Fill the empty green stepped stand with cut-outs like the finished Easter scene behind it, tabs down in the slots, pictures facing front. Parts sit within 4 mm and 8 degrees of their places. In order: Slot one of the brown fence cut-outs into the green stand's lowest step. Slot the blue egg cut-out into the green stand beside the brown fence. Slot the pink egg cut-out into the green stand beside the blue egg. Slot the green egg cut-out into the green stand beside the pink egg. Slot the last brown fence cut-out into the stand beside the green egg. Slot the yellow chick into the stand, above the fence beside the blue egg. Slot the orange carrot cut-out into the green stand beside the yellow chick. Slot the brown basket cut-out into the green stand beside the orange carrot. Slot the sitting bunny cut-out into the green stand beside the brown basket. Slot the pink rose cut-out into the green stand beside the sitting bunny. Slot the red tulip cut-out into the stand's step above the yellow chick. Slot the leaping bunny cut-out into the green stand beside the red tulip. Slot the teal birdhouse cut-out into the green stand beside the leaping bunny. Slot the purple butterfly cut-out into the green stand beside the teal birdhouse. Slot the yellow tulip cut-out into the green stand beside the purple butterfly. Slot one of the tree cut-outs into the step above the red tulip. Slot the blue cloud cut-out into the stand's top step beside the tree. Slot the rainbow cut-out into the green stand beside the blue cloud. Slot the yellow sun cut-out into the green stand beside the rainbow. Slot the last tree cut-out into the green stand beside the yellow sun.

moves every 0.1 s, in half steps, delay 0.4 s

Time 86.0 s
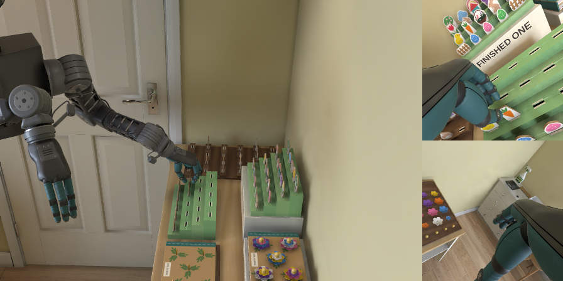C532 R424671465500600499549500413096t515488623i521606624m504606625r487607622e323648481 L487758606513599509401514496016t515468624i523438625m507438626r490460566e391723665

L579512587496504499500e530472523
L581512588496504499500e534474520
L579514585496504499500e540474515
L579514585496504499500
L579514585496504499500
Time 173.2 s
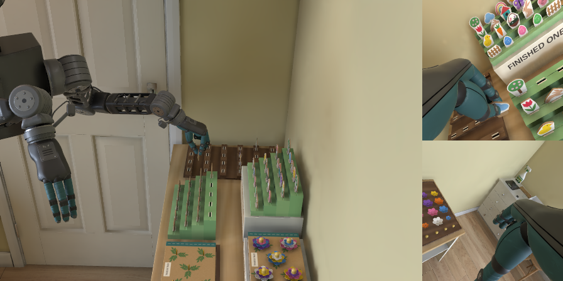C532 R424671465500600499549500413096t515488623i521606624m504606625r487607622e323648481 L495743626513599500401513503000t514460625i524448626m506446625r490458556e384717670

L523546452e532516474
L515562471e506514481
L507562485e492510488
L501550496e487508493
L500530500e490504498
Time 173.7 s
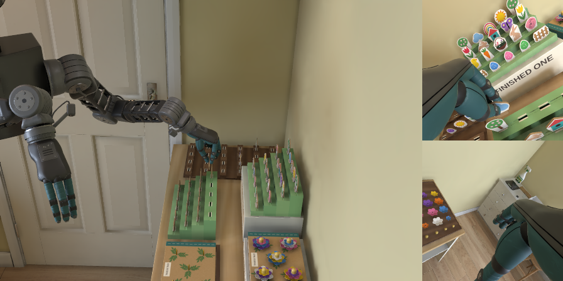C532 R424671465500600499549500413096t515488623i521606624m504606625r487607622e323648481 L505741607513599500401513501000t514460625i524448626m506446625r490458556e407722665

L500514500
hold
L500500500500498500500
L500500500
hold
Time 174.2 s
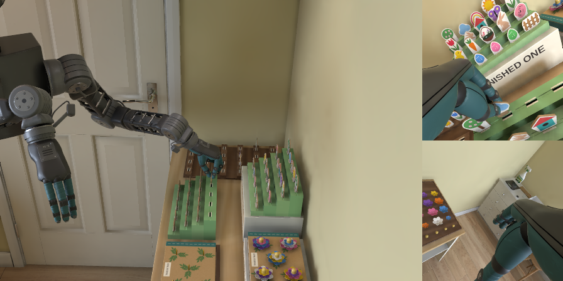C532 R424671465500600499549500413096t515488623i521606624m504606625r487607622e323648481 L506752604513599500401513501000t514460625i524448626m506446625r490458556e406725662

hold
L500500500500494500500
L498502498500490500500
L499504496
L500504498
L502506500
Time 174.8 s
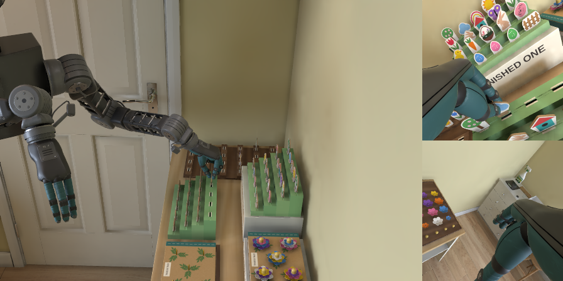C532 R424671465500600499549500413096t515488623i521606624m504606625r487607622e323648481 L506753603513599500401513500000t514460625i524448626m506446625r490458556e406725661

L500506500
L498510500
L500512500
L500512500
L500510500
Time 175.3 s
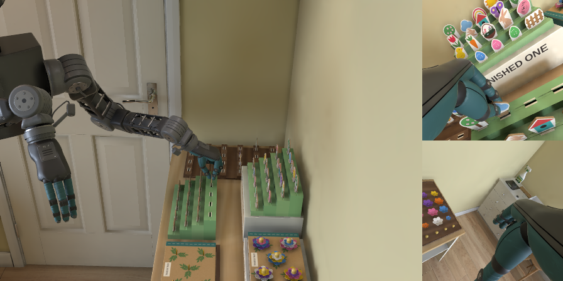C532 R424671465500600499549500413096t515488623i521606624m504606625r487607622e323648481 L506753603513599501401513496000t514460625i524448626m506446625r490458556e406726660

L500510500
hold
hold
hold
Lt502493498i499504498m500503499r500499500
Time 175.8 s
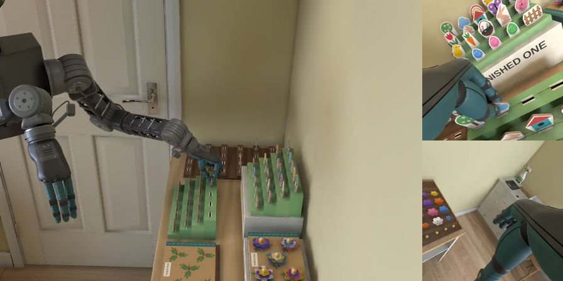C532 R424671465500600499549500413096t515488623i521606624m504606625r487607622e323648481 L506756603513599501401513496000t514460625i524448626m506446625r490458556e405727659

Lt500499500i500501500m500501500r500499500
Lt500502500i500498500m500498500r500501500
Lt500504500i500495501m500496500r500501500
Li500495500m500496499
Li500496500m500498500
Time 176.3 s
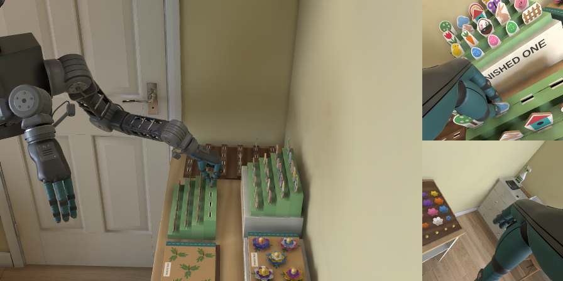C532 R424671465500600499549500413096t515488623i521606624m504606625r487607622e323648481 L506757603513599501401513496000t514460625i524448626m506446625r490458556e405727659

Li500493500r500500501
Li500496499r500501505
Lt501499500i501496499
Lr500501506
L498500502i501499500r500501506
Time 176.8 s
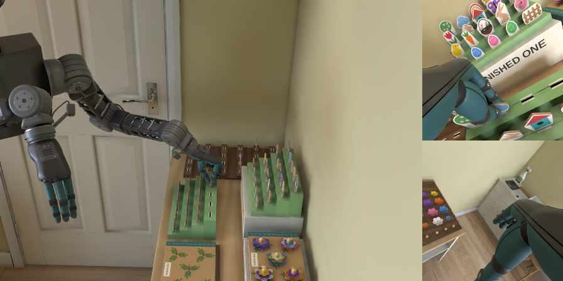C532 R424671465500600499549500413096t515488623i521606624m504606625r487607622e323648481 L506757603513599501401513496005t514465625i523447627m506442625r490458556e405727659

hold
L498496500r500500503
L498490500
L498480500t500505500i500496500m501496500
L500468500
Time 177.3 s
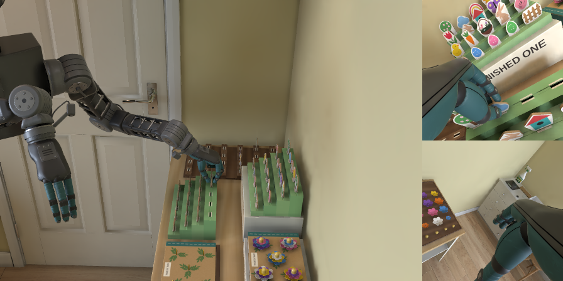C532 R424671465500600499549500413096t515488623i521606624m504606625r487607622e323648481 L506757603513599501401513496007t515464625i524442626m506442625r490460563e405727659

L507456506
L517446514e526486512
L532448532500502500500
L552466551
L567488566500504500500
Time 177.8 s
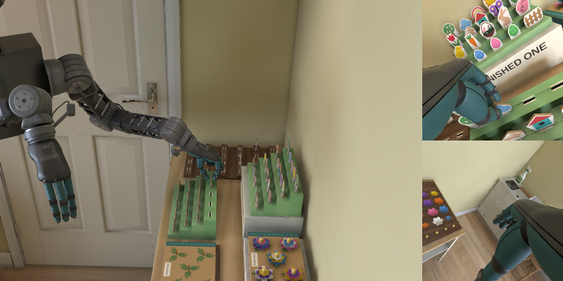C532 R424671465500600499549500413096t515488623i521606624m504606625r487607622e323648481 L506753603513599501401513496013t515467625i524439626m506439625r490460566e405726660

L576504572500504500500
L579516577500506500500e529478515
L579522577498506500500e532476513
L579526577500506498500e535476510
L577528577500504498500e538478504
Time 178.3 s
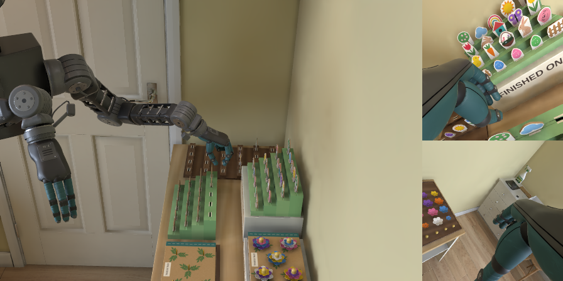C532 R424671465500600499549500413096t515488623i521606624m504606625r487607622e323648481 L516744613513599500401513497016t515469625i524438626m507438625r490460566e412722663

L576530574500504498500
L574536572
L566542564500504498500
L551548548
L532546532
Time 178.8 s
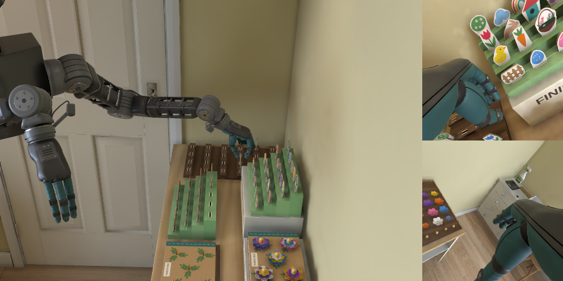C532 R424671465500600499549500413096t515488623i521606624m504606625r487607622e323648481 L536749632513599500401513503016t515469625i524438626m507438625r490460566e421716665

L515538516500500500500
L505524505
L502510500
hold
hold
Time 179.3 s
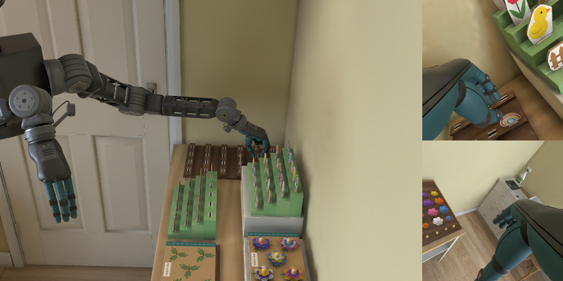C532 R424671465500600499549500413096t515488623i521606624m504606625r487607622e323648481 L551760647513599499401513505016t515469625i524438626m507438625r490460566e431713663

hold
L500514500
L500530500
L500542498
L500542498t500493500i500506500m500505500
L500534500502500500500
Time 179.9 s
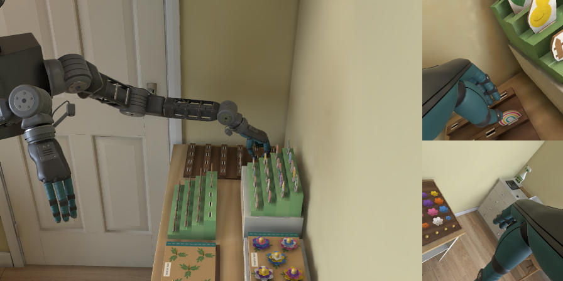C532 R424671465500600499549500413096t515488623i521606624m504606625r487607622e323648481 L552763647513599499401513505016t515469625i524438626m507438625r490460566e432713662

L500524500t500493500i500507500m500506500
L500512500t500493500i500507500m500506500
Lt500494500i500506500m500506500
Lt500496499i499503499m499501499
Lt501492497i498504498m499502498r500500499
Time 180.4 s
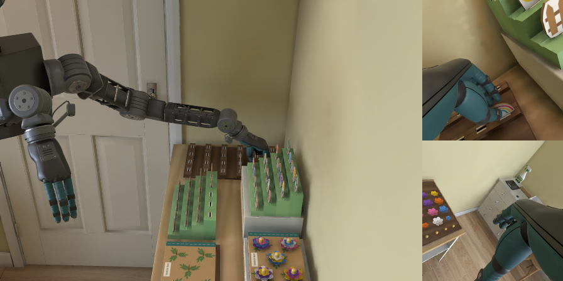C532 R424671465500600499549500413096t515488623i521606624m504606625r487607622e323648481 L552771647513599500401513505008t515464625i524442626m507442626r490460566e433715659

Lt501487495i498505497m499503497r500500497
Lt502485494i499504498m500504498
L500498502i499503498r500500497
L500490500t502486495i499503498r500500497
L500476500i499503498
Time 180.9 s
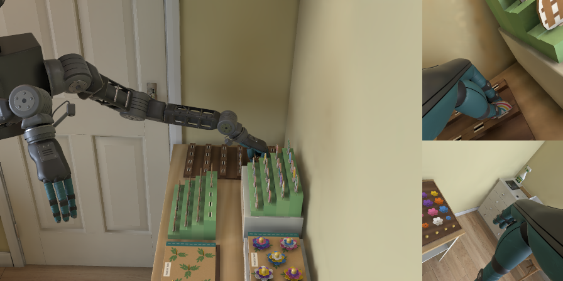C532 R424671465500600499549500413096t515488623i521606624m504606625r487607622e323648481 L552773647513599500401513505000t515462626i524448626m506446625r490460566e433715659

L500452500i499503498r500500497
L498428498
L490408488i500502498r500499497e490480526
L481400475e486482528
L468408460e481490522
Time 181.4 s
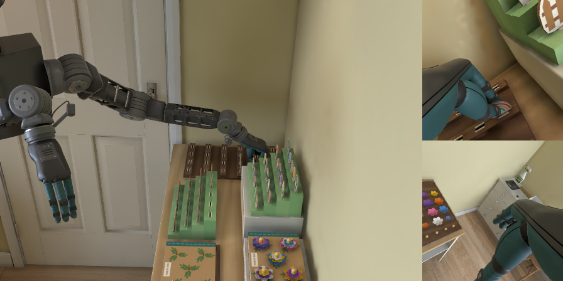C532 R424671465500600499549500413096t515488623i521606624m504606625r487607622e323648481 L552771647513599500401513505000t515461625i523448626m506447625r490460561e433715659

L458422448500498500500i500502498r500499498e479500514
L446442431e474510506
L436460418498496502500e473516502
L430480411498496502500e472520498
L428490410
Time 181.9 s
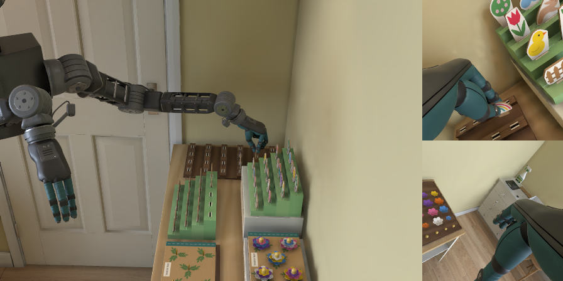C532 R424671465500600499549500413096t515488623i521606624m504606625r487607622e323648481 L548749643513599500401513505000t514461625i523449626m507446625r490459558e430711665

L426494408500498500500
L426494408500496500500
L428498408e491518486
L430504409500498502500e495514487
L431516413e496516483
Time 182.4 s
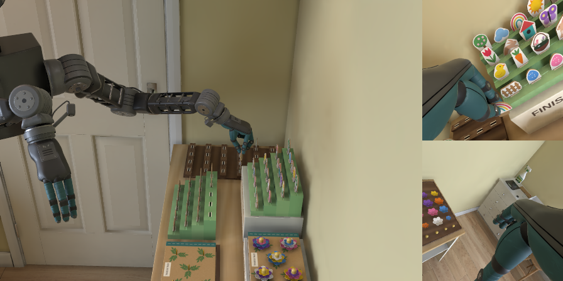C532 R424671465500600499549500413096t515488623i521606624m504606625r487607622e323648481 L532739622514599500401514502000t514461625i524449626m507446625r490458556e422715665

L436530418e494520480
L452548440e489520485
L471554463e484514488
L487548485e485510495
L495534495e490506498
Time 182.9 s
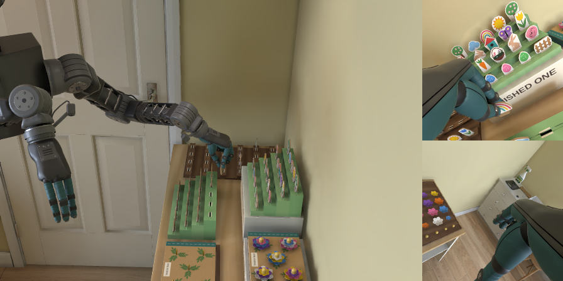C532 R424671465500600499549500413096t515488623i521606624m504606625r487607622e323647481 L513740599514599500401514500000t514461625i524449626m507446625r490458556e419720662

L498518500e494502501
L500506500
hold
hold
L502500500500498500500
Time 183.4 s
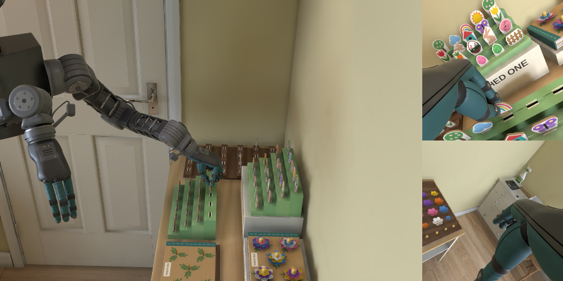C532 R424671465500600499549500413096t515488623i521606624m504606625r487607622e323648481 L506751590513599500401513500000t514461625i524449626m507446625r490458556e416724659

L502500500500492500500
L500500500500484500500
L500500500500480500500
L500502500500482500500
L500504502500488500500
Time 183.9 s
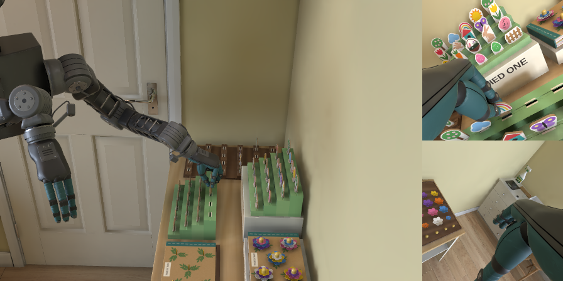C532 R424671465500600499549500413096t515488623i521606624m504606625r487607622e323648481 L506752590513599500401513499000t514461625i524449626m507446625r490458556e416724659

L500504502
L500506500t504486495i499502498r500499500
L500508498
L500510500
L500510500
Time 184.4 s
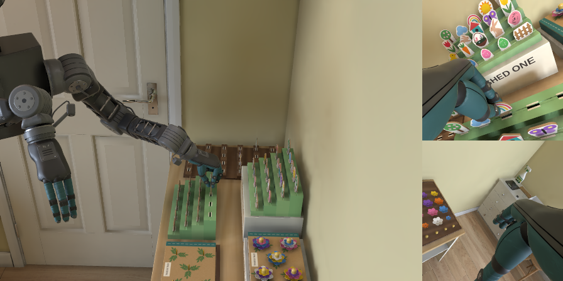C532 R424671465500600499549500413096t515488623i521606624m504606625r487607622e323648481 L506752590513599501402513485000t514461625i524449626m507446625r490458556e416727655

L500512500
L500512500
L500510500
L500506500
hold
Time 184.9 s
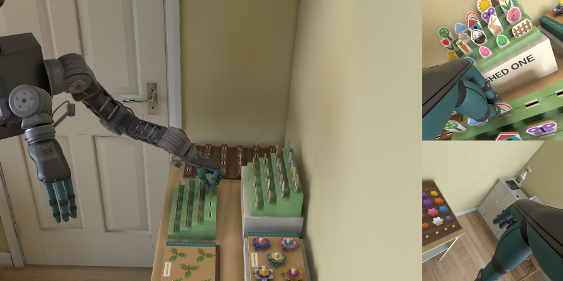C532 R424671465500600499549500413096t515488623i521606624m504606625r487607622e323648481 L506755590513599501402513485000t515461625i523449626m507446625r490457556e416727654

hold
Lt503488496i500502499m499503499
Lt501495499i500501500m500501500
Lt500501500i500499500m500499500
Lt500503500i500495502m500497500
Lt500504500i500493502m500495500
Lm500496500
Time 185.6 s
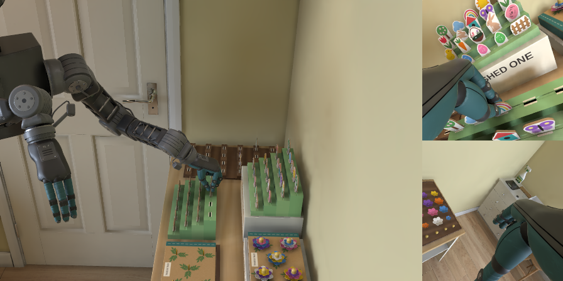C532 R424671465500600499549500413096t515488623i521606624m504606625r487607622e323648481 L506756590513599501402513485000t515461625i524449626m506446625r490457556e415728654

Lt500501500i500492501m500499500r500501502
Li500498499m500501500r500501505
Lt501499499r500503507
Li500501498r500502506
Li500501499r500501505
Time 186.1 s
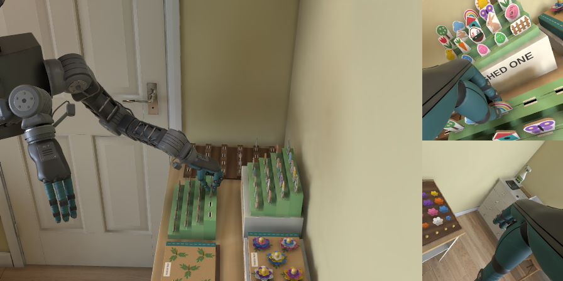C532 R424671465500600499549500413096t515488623i521606624m504606625r487607622e323648481 L506756590513599501402513485008t514465625i524443627m506441625r490457556e415728654

L498500502
L498498502r500500502
L498494500
L498490500t500504500i500496500m500496500
L500476500
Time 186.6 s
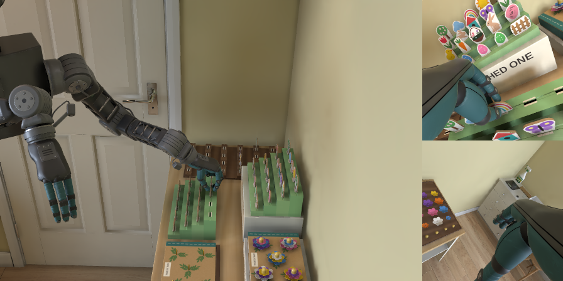C532 R424671465500600499549500413096t515488623i521606624m504606625r487607622e323648481 L506756590513599501402513485007t515464624i523442626m506442625r490460564e415728654

L500464502e513492505
L506450512
L511446525500502500500
L522458550500504500500
L531478574500506500500
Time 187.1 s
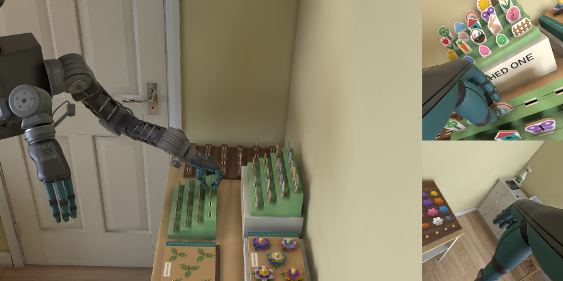C532 R424671465500600499549500413096t515488623i521606624m504606625r487607622e323648481 L505754590513599501402513485012t515467624i523440626m506439625r490460566e415727654

L539500593500506500500
L541516599500508500500e472476541
L541526599500510500500
L541530601500510500500
L541532601500510500500
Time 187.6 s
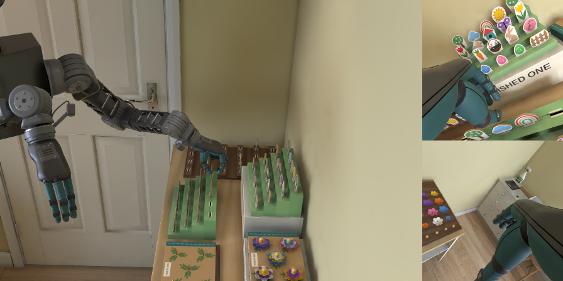C532 R424671465500600499549500413096t515488623i521606624m504606625r487607622e323648481 L510743600513599501402513488015t515468624i524438626m506438625r490460566e416724659

L541532599500510498500
L541530599500510498500
L541530599500508500500e506470526
L542530597500508500500e515468524
L540530595502506498500e518472518
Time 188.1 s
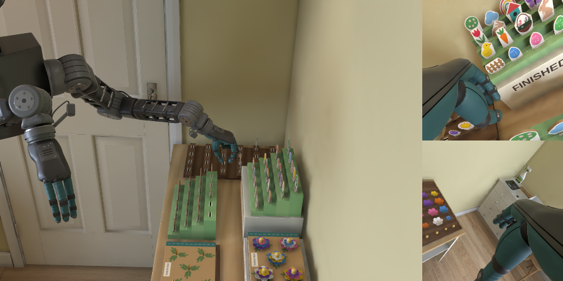C532 R424671465500600499549500413096t515488623i521606624m504606625r487607622e323648481 L520750625513599500401513496015t515468624i524438626m506438625r490460566e410718668

L535530584502504498500
L527526570500502500500
L520520549500502500500
L512516529
L505510513
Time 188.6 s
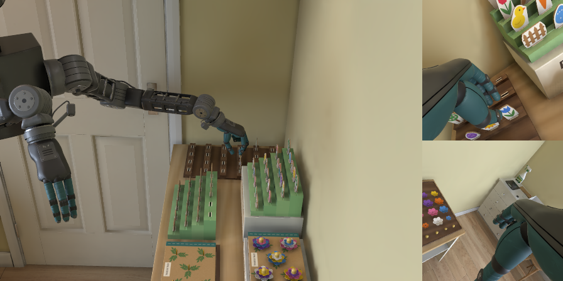C532 R424671465500600499549500413096t515488623i521606624m504606625r487607622e323648481 L531758650513599500401513504015t515468624i524438626m506438625r490460566e413711674

hold
hold
hold
L500514498
L498528498
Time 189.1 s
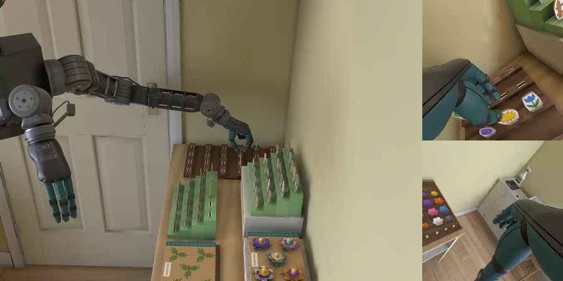C532 R424671465500600499549500413096t515488623i521606624m504606625r487607622e323648481 L536763662513599500401513506015t515468624i524438626m506438625r490460566e416708674

L498538498498500500500
L500538500t500496501i500506500m500505500
L500532500
L500520500t500495500i500506500m500505500
L500510500t500494500i500507500m500505500
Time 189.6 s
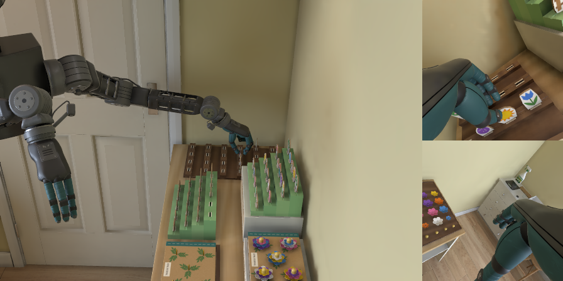C532 R424671465500600499549500413096t515488623i521606624m504606625r487607622e323648481 L536766662513599500401513506015t515468624i524438626m506438625r490460566e417709673

L500504500t500494500m500505500
Lt500495500i500505499m500505500
Lt500497498i499504498m500501499
Lt501492497i499506498m499502498r500500499
Lt501488495i498507497m499504497r500500497
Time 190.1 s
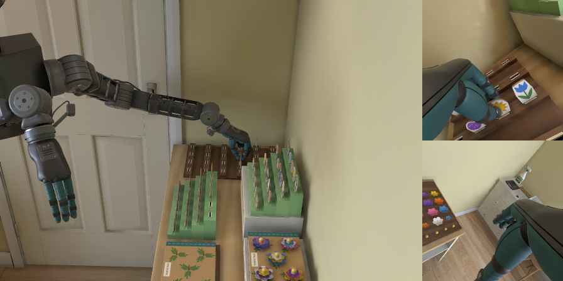C532 R424671465500600499549500413096t515488623i521606624m504606625r487607622e323648481 L536772662513599499401513506002t515462625i524446627m506445626r490460566e417711672

L500498500t502487496
L500490500r500500497
L500478500i498507498r500500497
L500458498
L497438497t501488496i498508497r500500497
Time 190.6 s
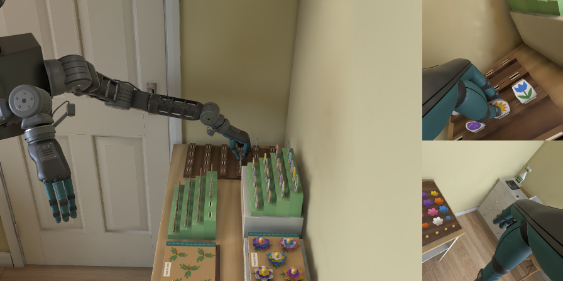C532 R424671465500600499549500413096t515488623i521606624m504606625r487607622e323648481 L536772662513599499401513506000t515461624i524448626m506447625r490460564e417712672

L489420485
L477414472r500499497
L464428451500498500500e469506503
L451448434e462530487
L447466414500498500500t502488496i498506498m500505498r500499499
